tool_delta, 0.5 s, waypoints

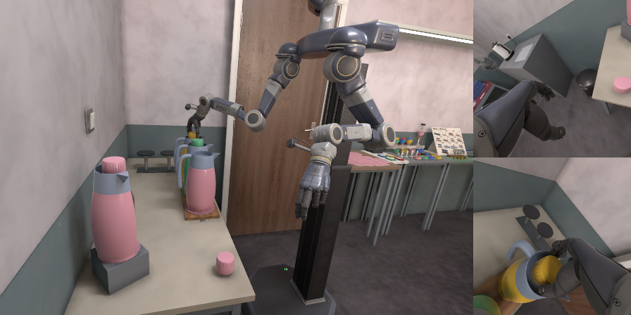R -230 319 1469, 0 100 0, -62 0 78, 68, tips 15 5 125, 24 88 125, 6 88 125, -10 41 66, -22 39 59. L 227 345 672, 1 100 0, 45 -1 89, 67, tips 15 -6 124, 24 -87 125, 7 -87 125, -10 -41 65, -22 -39 59. Base. Camera 635, 2 29 96, 100 -8 0

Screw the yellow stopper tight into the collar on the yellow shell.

R502499500500501389500t500500500i500500500m500501500r500500500l500500500 L500501500t500500500i500499500m500501500r500500500l500500500 B500500500
